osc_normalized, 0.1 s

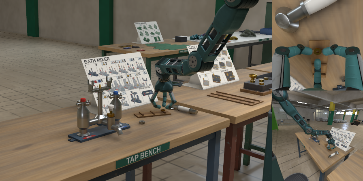R 491 -302 887, 0 0 -100, -27 96 0, 32, tips 0 -24 137, 21 12 136, -21 12 137. Base. Camera -235 1568 1465, 41 -88 -24, -90 -43 1

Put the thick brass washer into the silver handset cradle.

[0.000, -0.001, -0.044, 0.000, 0.000, 0.000, 0.57, 0.000, 0.000, 0.000, 0.000, 0.000, 0.000, 0.000, 0.000, 0.000, 0.000, 0.000, 0.000]
